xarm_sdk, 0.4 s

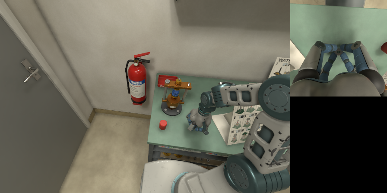R 396 -64 857, 0 0 -100, 68 73 0, 20, tips 0 -19 157, 19 0 157, 0 21 157, -20 0 157. Base. Camera 16 173 1559, 62 8 -78, 13 -99 0
arm.set_servo_cartesian([395.6, -64.4, 856.8, 180.0, 0.0, 136.8])
arm.set_gripper_position(107)
arm.move_thumb(0.0, -18.5, 156.9)
arm.move_index(18.9, 0.0, 157.1)
arm.move_middle(0.0, 20.6, 157.5)
arm.move_ring(-20.5, 0.0, 156.6)
base.move(0.0, 0.0, 0.0)

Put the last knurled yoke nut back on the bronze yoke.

arm.set_servo_cartesian([415.9, -52.5, 936.3, 179.8, 0.1, 172.8])
arm.set_gripper_position(28)
arm.move_thumb(0.0, -4.8, 149.6)
arm.move_index(-2.0, 0.0, 145.5)
arm.move_middle(0.0, -1.7, 145.7)
arm.move_ring(-1.6, 0.0, 146.4)
